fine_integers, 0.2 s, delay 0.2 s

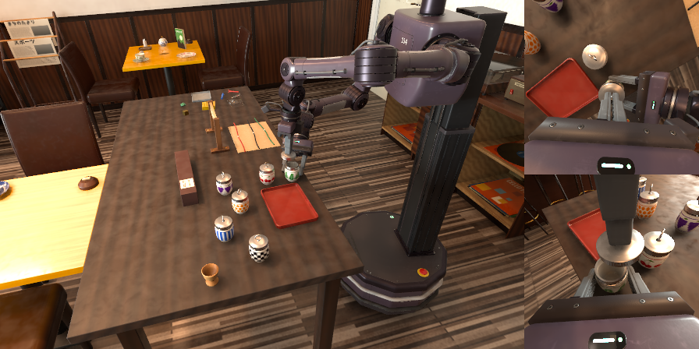R 510 119 817, 30 75 -59, 93 -37 1, 53. L 524 119 907, 5 -1 -100, -45 -89 -2, 3. Camera 648 1133 1502, -2 -82 -57, -100 6 -4
50998,11855,81668,-20009,-13648,-10252,5330,52444,11917,90670,-30501,7285,-773,265

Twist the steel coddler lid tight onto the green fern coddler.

50990,11846,81590,-20047,-13639,-10220,4340,51255,11896,87662,-30532,7360,-81,15
